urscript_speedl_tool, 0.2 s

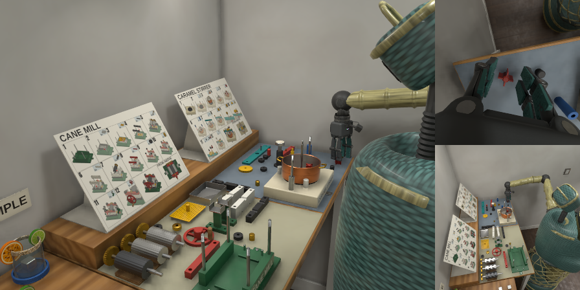R 513 587 1455, 4 100 -7, -83 0 -55, 48. Base. Camera 632, -1 34 94, 100 3 0

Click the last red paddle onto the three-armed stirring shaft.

speedl(in_tool([-0.003, -0.001, 0.040, 0.00, 0.00, 0.00]), a=5)
rq_move(147)
set_base([0.000, 0.000, 0.00])
